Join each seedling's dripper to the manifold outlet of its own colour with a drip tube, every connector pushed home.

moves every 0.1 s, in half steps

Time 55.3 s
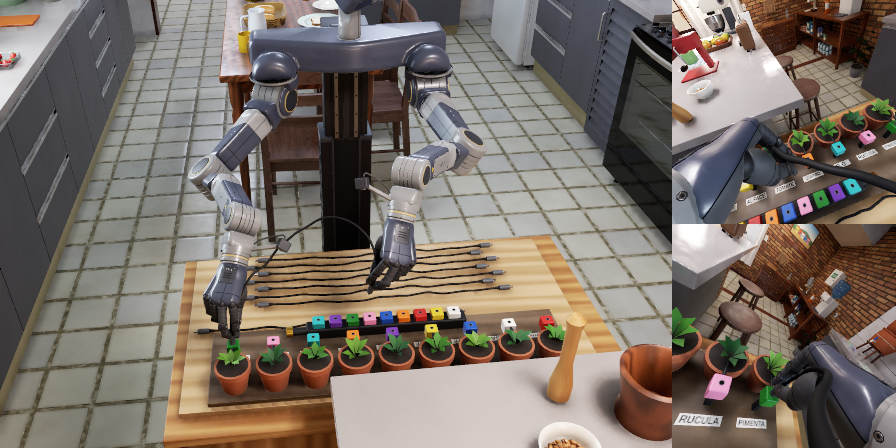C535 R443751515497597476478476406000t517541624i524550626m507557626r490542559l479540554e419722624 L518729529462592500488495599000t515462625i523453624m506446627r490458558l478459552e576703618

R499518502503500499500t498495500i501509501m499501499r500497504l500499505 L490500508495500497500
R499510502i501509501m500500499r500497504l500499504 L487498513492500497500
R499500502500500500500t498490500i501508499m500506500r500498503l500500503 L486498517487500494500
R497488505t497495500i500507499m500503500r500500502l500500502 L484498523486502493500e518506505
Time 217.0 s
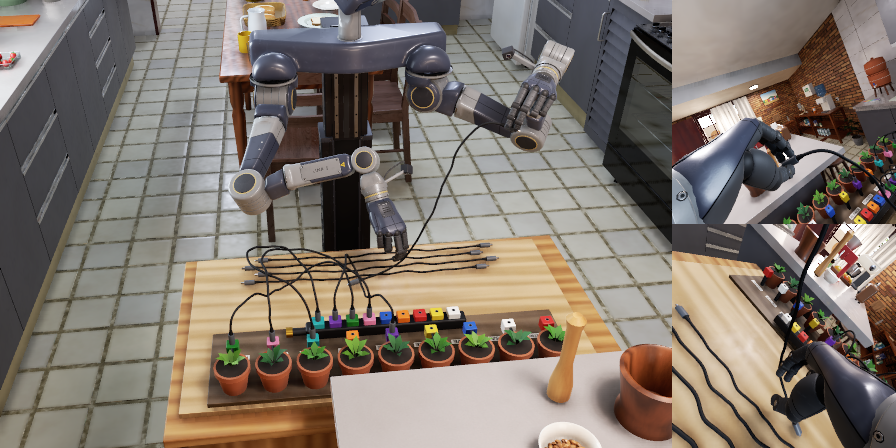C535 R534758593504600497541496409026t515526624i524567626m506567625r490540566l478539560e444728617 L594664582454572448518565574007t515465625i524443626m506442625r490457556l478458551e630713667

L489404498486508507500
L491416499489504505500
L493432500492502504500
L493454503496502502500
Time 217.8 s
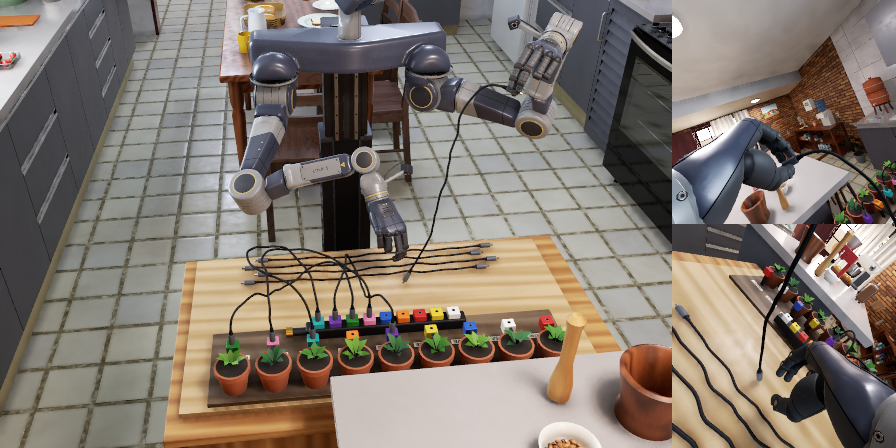C535 R534758593504600497541496409026t515526624i524567626m506567625r490540566l478539560e444728617 L593645581450567445519571568007t515465624i524443626m506442625r490457556l478458551e630699660

hold
Lt504481494i497511496
hold
hold
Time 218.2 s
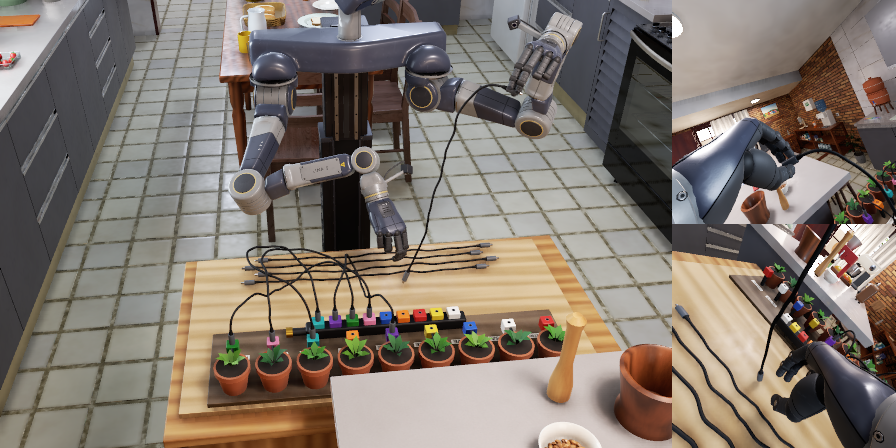C535 R534758593504600497541496409026t515526624i524567626m506567625r490540566l478539560e444728617 L593645581450567445519571568007t515465625i523443626m506442625r490457556l478458551e630699660

hold
hold
hold
hold
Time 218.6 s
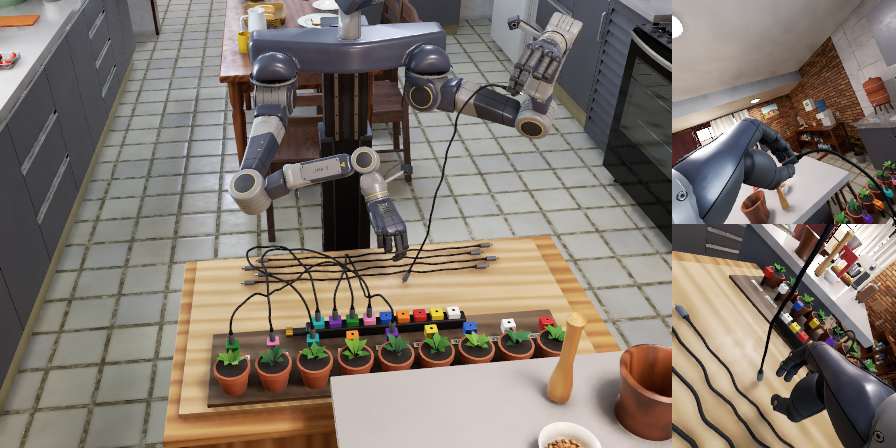C535 R534758593504600497541496409026t515526624i524567626m506567625r490540566l478539560e444728617 L593645581450567445518571568007t515464625i523443626m506442625r490457556l478458551e630699660

hold
hold
hold
hold
R501508498
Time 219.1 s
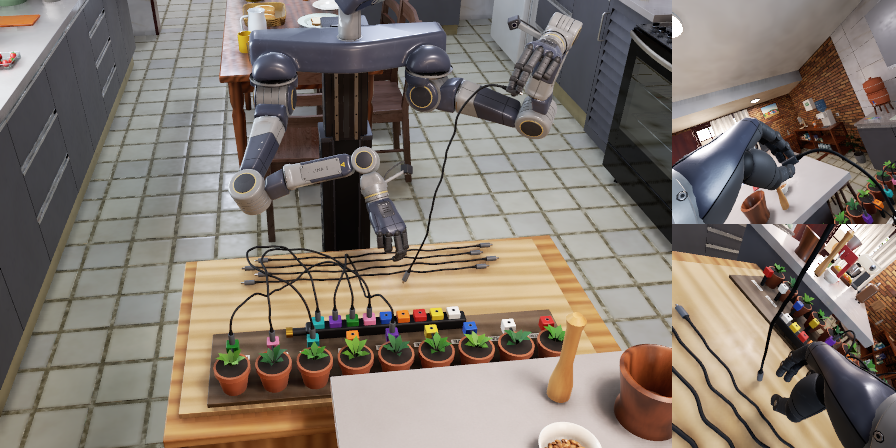C535 R534759593504600497541496409026t515526624i524567626m506567625r490540566l478539560e444728617 L593645581450567445518571568007t515465625i523443626m506442625r490457556l478458551e630700660

R506518492499500502500
R514530483 L496498502
R519536479497500501500
R516532484
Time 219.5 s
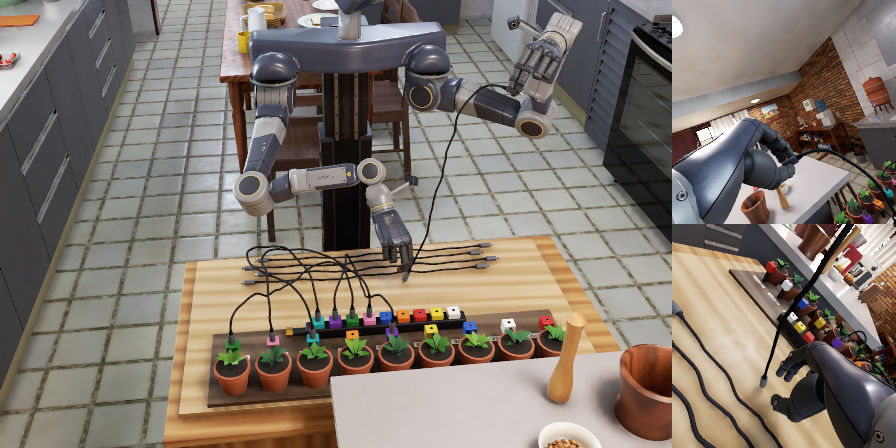C535 R537766589502600496541495409026t515526624i524567626m506567625r490540566l478539560e446730618 L593645581450567445518571568007t515464625i523443626m506442625r490457556l478458551e630699660

R510522490e506500499
R503510495
hold
hold
hold
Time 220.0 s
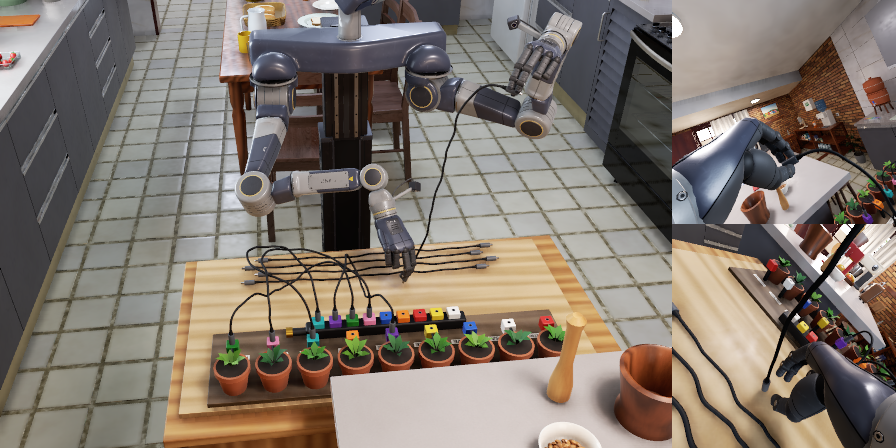C535 R538768587503600496541495409026t515526624i524567626m506567625r490540566l478539560e447730618 L592645581450567445519571568007t515464625i523443626m506442625r490457556l478458551e630699660

R502500504498498499500
R507502505t500501500
R512504508497500498500 Lt503481493m500507497
R515504510i500498500m500499500
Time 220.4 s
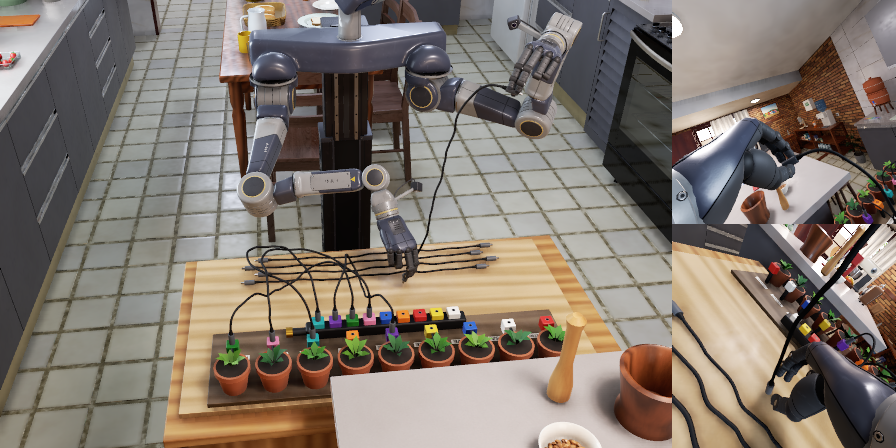C535 R541769588504600494542493409025t515527624i524567626m506567625r490540566l478539560e448730618 L592645581450567445518571568007t515464625i523443626m506442625r490457556l478458551e630699660

R517504511498500496500t500501500i500499500
R516502508i500498500
R510502507t500501500i500499500m500499500
R505500503m500499500
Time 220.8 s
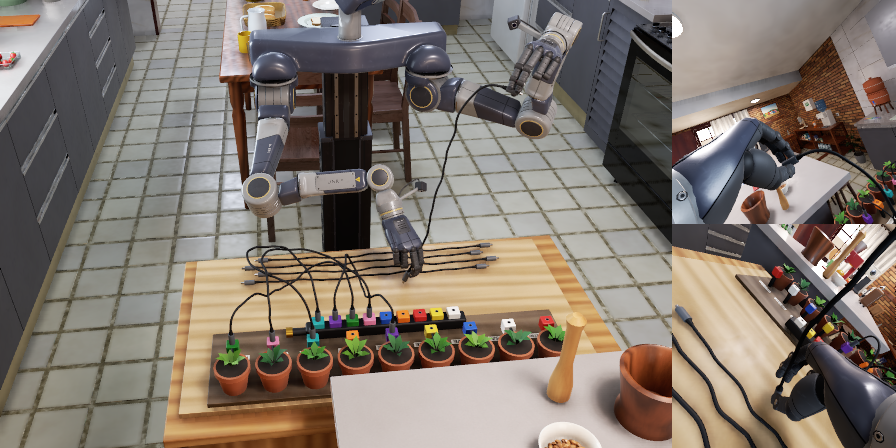C535 R544769590505600494542492410023t515528624i523565626m506566625r490540566l478539560e451731618 L593645581450567445518571568007t515464625i523443626m506442625r490457556l478458551e630699660

R501500503
hold
Rt500504500i500494500m500496500
Rt500505500m500495500
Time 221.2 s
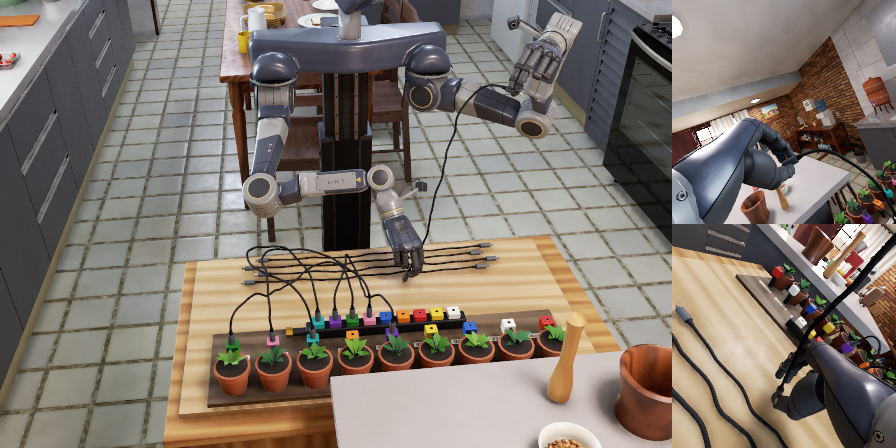C535 R544769590505600494542492410018t515530624i524562626m506563626r490540566l478539560e452731618 L592645581450567445519571568007t515464625i523443626m506442625r490457556l478458551e630699660

Ri500493499m500495500
Rt500504500i500493500m500495500
Rt500504500i500494500m500495500
Rt500504500i500494500m500494500
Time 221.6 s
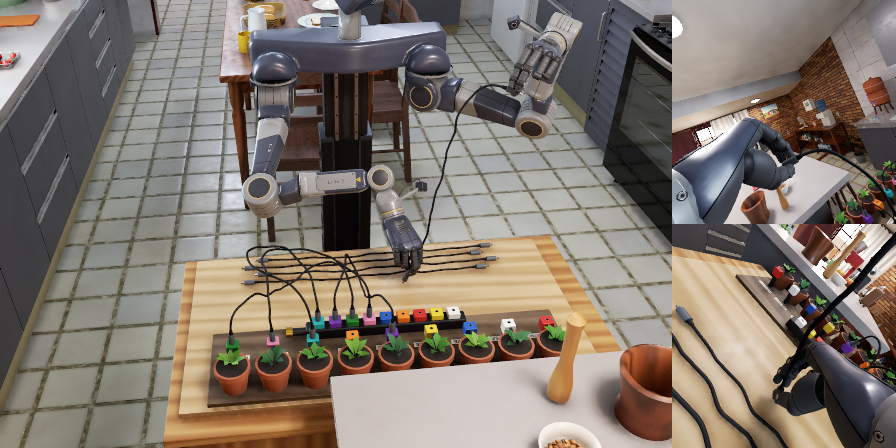C535 R544769590505600494542492410007t515534624i524555626m506558626r490540566l478539560e452731618 L592645581450567445518571568007t515464625i523443626m506442625r490457556l478458551e630699660

Rt500504500m500494500
Rt500504500m500494499
Rt500504499i500497499m500497499
Rt500509497i499494498m500495497r500500498l501500498
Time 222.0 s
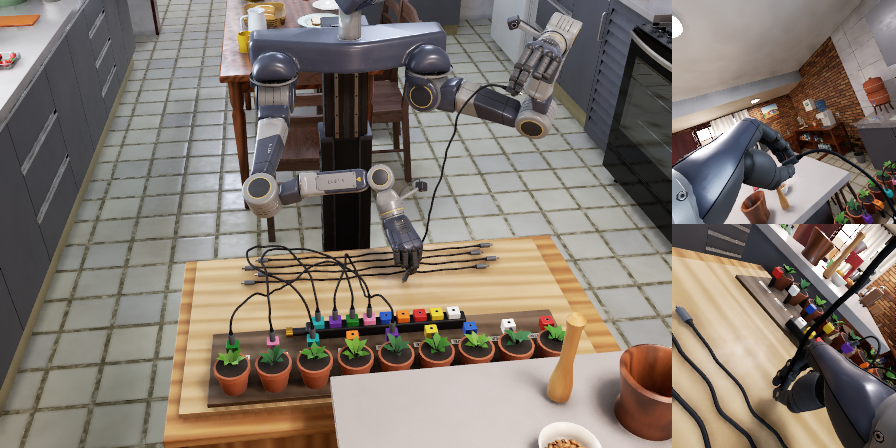C535 R544769590505600493542492410001t516536625i524550625m506554626r490540566l478539560e452731618 L592645581450567445518571568007t515464625i523443626m506442625r490457556l478458551e630699660

Rr500500497
Rt500508498r500500497l501500497
Rt500506499i499498500m499496499r500500497
Rl500500498
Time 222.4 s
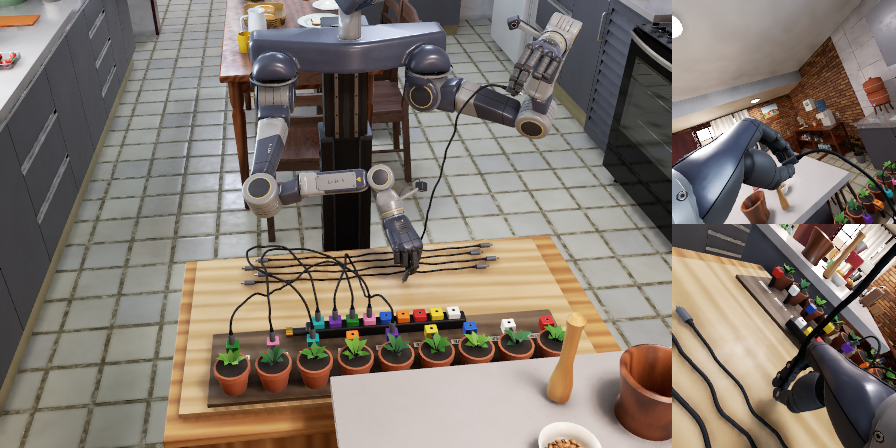C535 R544769590505600494542492410000t515536625i524549625m506554626r490540562l479539556e452731618 L592645581450567445518571568007t515464625i523443626m506442625r490457556l478458551e630699660

Rt500506498r500501498l500501498
Rt500507498i500497499
hold
Rt500509497m500496498
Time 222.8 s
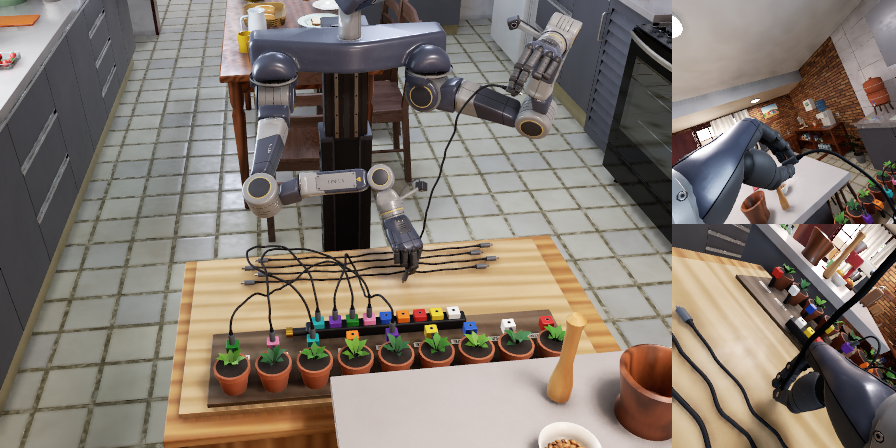C535 R544769590505600494542492410000t515536625i524547625m506553626r490541561l479540555e452731618 L592645581450567445518571568007t515464625i523443626m506442625r490457556l478458551e630699660

Ri499498499r500501499l500500499
R499496502t501510497i499497499m500495498r500501498l500501499 L501506503502500501500
R499486502i499498499l500501498 L507518505505500503500
R494470501498500499500t500507498m500496498l500500499 L517540507508500506500
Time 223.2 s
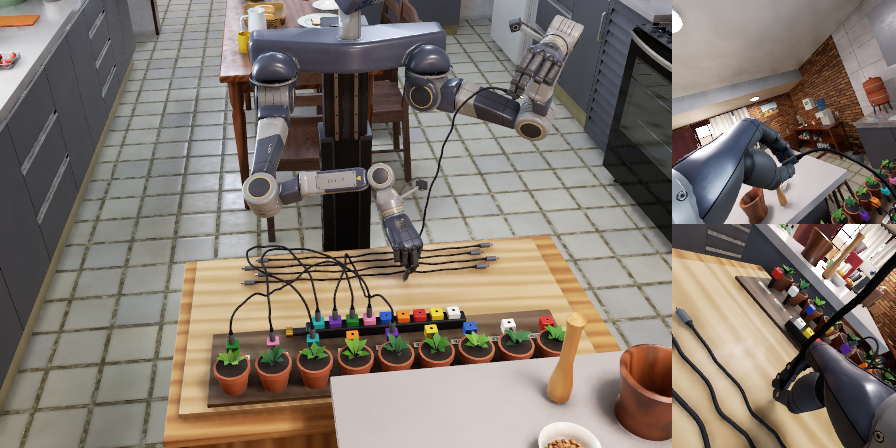C535 R544767590505600494542492410000t515536625i524546624m506553626r490542559l478541553e452731618 L594648581449567446517569570007t515464625i523443626m506442625r490457556l478458551e630701660

R487452498495498497500r500500501l500500501 L529564507514500507500e503544521
R473438494490498493500e471480493 L538582509518500510500e502550528
R459430489485498490500i500501500e455480496 L540588508519500511500e498552528
R451426486482498488500 L539590507519500511500e494552523
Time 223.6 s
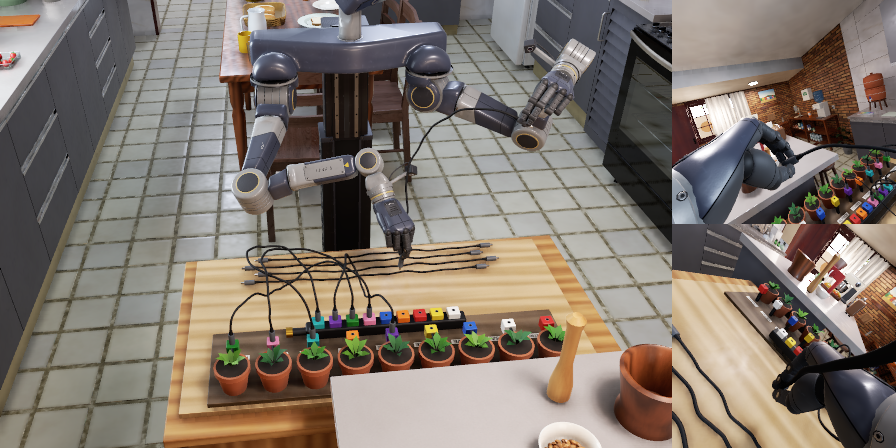C535 R538754587511598485542482411000t515535625i523545624m507553626r490542560l478541554e445727616 L602667583443569455512560579007t515464625i523443626m506442625r490457556l478458551e630711666

R448424484482498488500 L536592508521500512500e493550522
R451422483482498488500 L529596507522500510500e490548522
R457420485480498486500 L520598506522500510500e486548520
R469416486480498486500 L515600506521500512500e484548520
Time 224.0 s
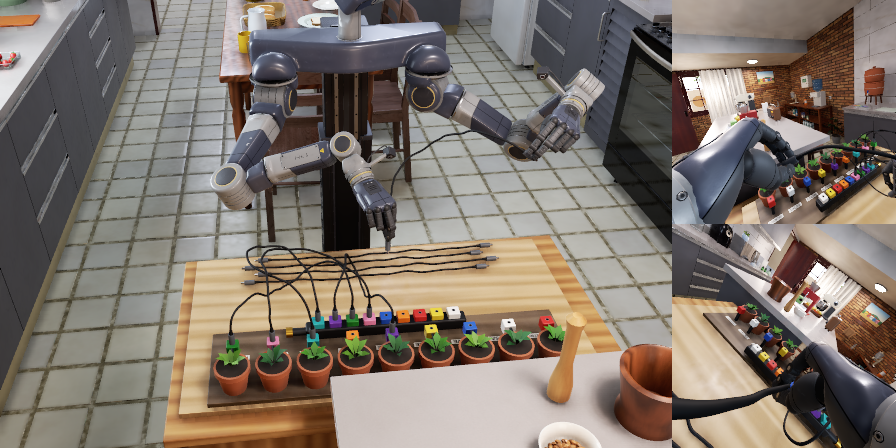C535 R529737583521593471541465416000t515535625i523545624m507553626r490542560l478541554e433724618 L608688584437570467507548587007t515464625i523443626m506442625r490457556l478458551e628723671

R477414487482498488500 L511600505521500512500e482546519
R482412488482498488500 L507600505522500510500e482544516
R485410487482498488500 L501600503522500510500e480542515
R489410488480498486500 L491600503523500513500e477542513
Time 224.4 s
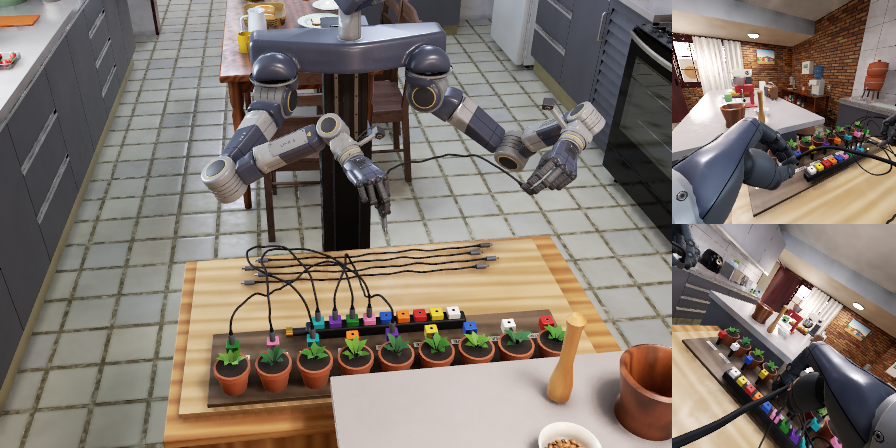C535 R526719580529587461539452421000t515535625i523545624m507553626r490542560l478541554e428719618 L610708585432569477504535593007t515464625i523443626m506442625r490457556l478458551e623733675

R498410489480498486500 L482598502521500512500e474542514
R507412490482498488500 L476598503521500512500e472540512
R514412490482498488500 L473598501522500510500i499510496e472538510
R520414489482498488500 L470598501520500509500e470536509
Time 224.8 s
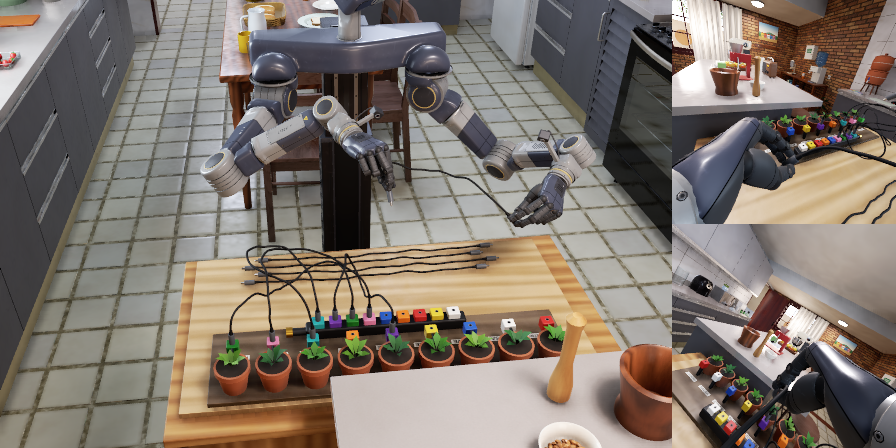C535 R529697576538577448534436431000t515535625i523545624m507553626r490542560l478541554e430713615 L604733586424565489501518598007t515464625i524443626m506442625r490457556l478458551e617742678

R523414491482498488500 L463594501518500510500e467536509
R524414492482498488500 L454590500516500508500e464536510
R529416493483498489500 L444586501513500506500e462536510
R536418493487500491500 L437580500511500505500
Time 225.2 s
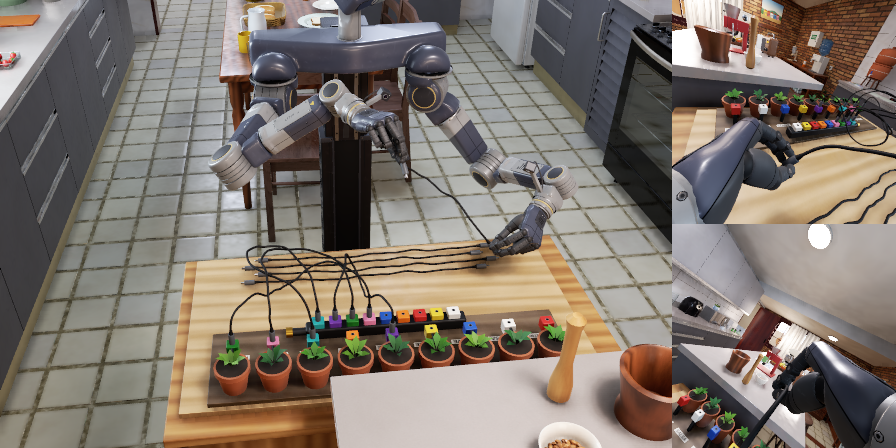C535 R535679573545566440530426440000t514535625i523545624m507553626r490542560l478541554e436706611 L594753586420560496500507600007t515464625i524443626m507442625r490457556l478458551e609750681

R543420493490500493500 L437580500511500505500
R548422494491500492500 L442576499509500504500
R549424495490500493500e554452488 L450570500508500503500
R547428495492498494500e547452491 L466556501
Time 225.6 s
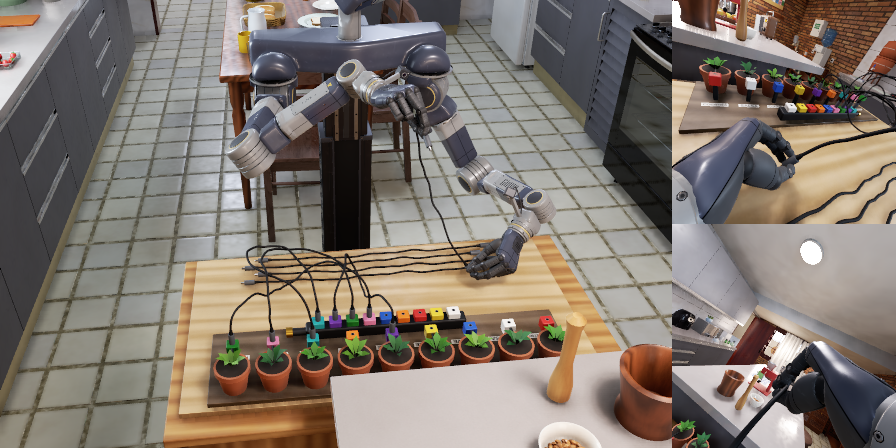C535 R545664572547561436526421444000t514535625i523545624m507553626r490542560l478541554e448695608 L583767585419558500500501600007t515464625i524443626m507442625r490457556l478458551e600757683

R544432496493498495500e544458496 L482540502502500501500
R534446496493500495500e537468499 L492526502
R522462500 L496516502
R509476501 L499506502t502490497i499505498m500504498
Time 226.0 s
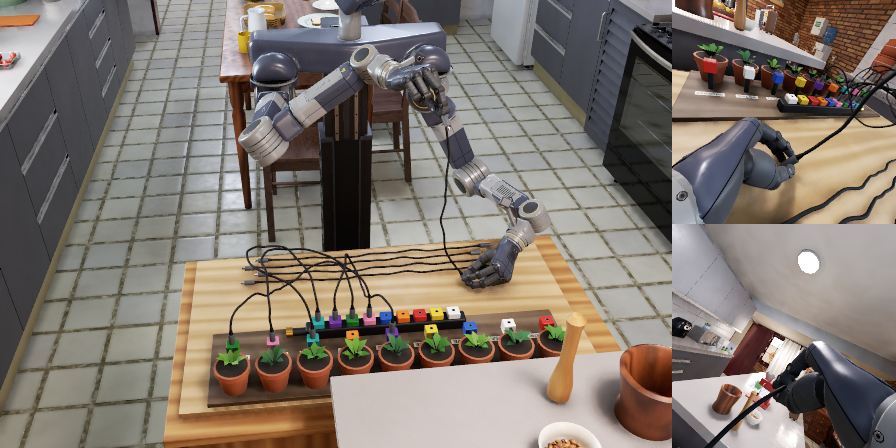C535 R554651570549557434525419448000t514535625i523545624m507553626r490542560l478541554e456687607 L581774585418557500500500600007t515464625i524443626m507442625r490457556l478458551e598759683

R499484502 Lt499500500i500501500m500501500
R496490502499500497500 L497496501499500497500t500502500i500499500m500499500
L499494502499500494500t500502500i500497500m500497500
R498498503 L502488501497504486500t500499500i500499500m500499500
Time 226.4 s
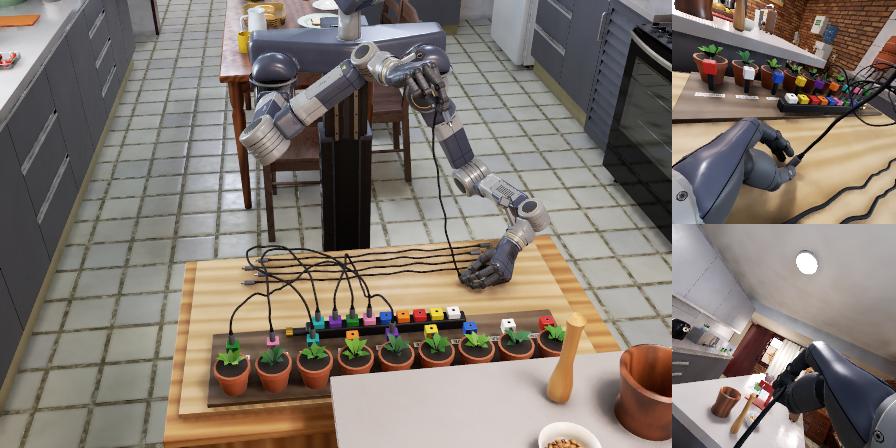C535 R554650570550557434524418448000t514535625i523545624m507553626r490542560l478541554e457686607 L581774585420560500501500600011t515467625i525441626m507440626r490457556l478458551e598759683

L506482502497506476500t500506500i500493500m500493500r500501502l500501501
L507480500496506471500t500507500i499493500m500493500r500502506l501502505
L506480499493508468500t500506499r500501505l500502504
L503482499494508467500i500497500r500501503l501501506e525484495
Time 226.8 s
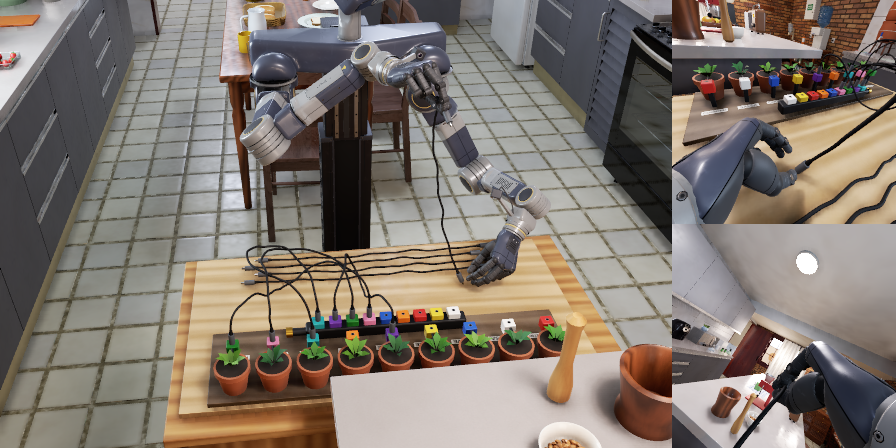C535 R554650570550557434524418448000t514535625i523545624m507553626r490542560l478541554e457686607 L583771585433574501506503600024t515473625i524434626m507433626r490459560l478460554e601756682

L499486502494508467500r500502504
L496488502494508467500l501501504
L494490501495508468500l500500502
L494492501495508468500r500500502l500500501
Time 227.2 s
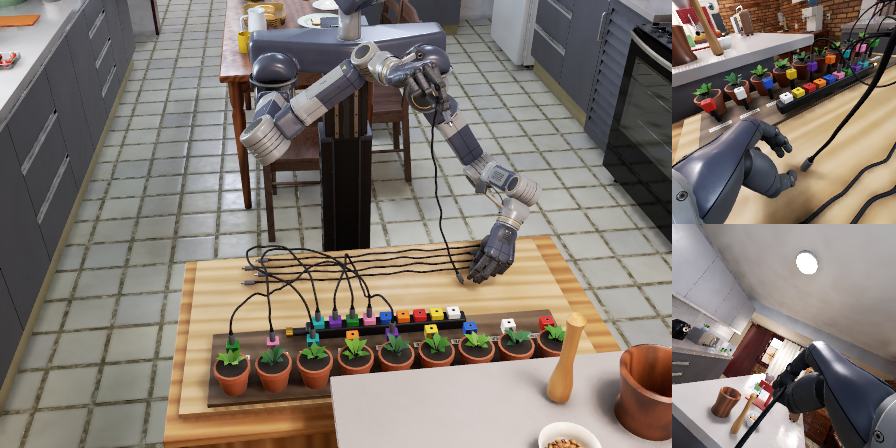C535 R554650570550557434524418448000t514535625i523545624m507553626r490542560l478541554e457687608 L584769585456590502514505599025t515473624i524433626m507432626r490461564l479461559e605754681

L492494502494508467500r500499501
L492494502494508467500r500499501
L493494503494508467500
L493494503495506468500
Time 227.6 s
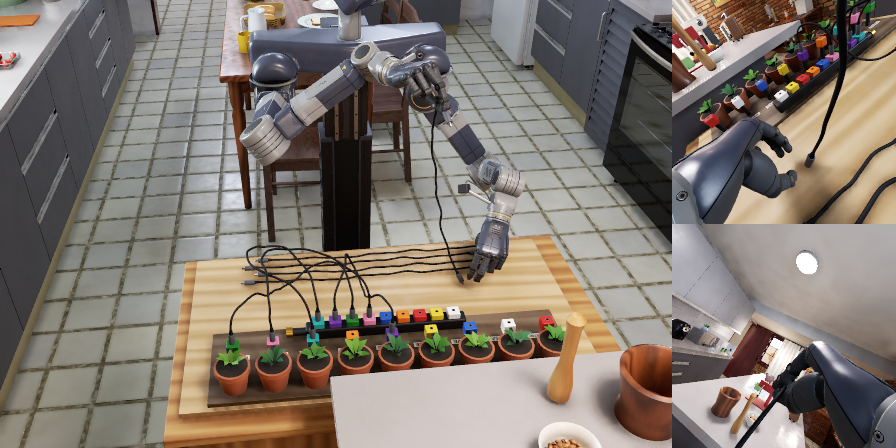C535 R554650570550557434524418448000t514535625i523545624m507553626r490542560l478541554e457687608 L584769584477597499520505598025t515473624i524433626m507432626r490460566l479461560e607753680

L492494502494506469500e512488493
L492496502495506475500
L496496502497504483500
L496498502498502492500
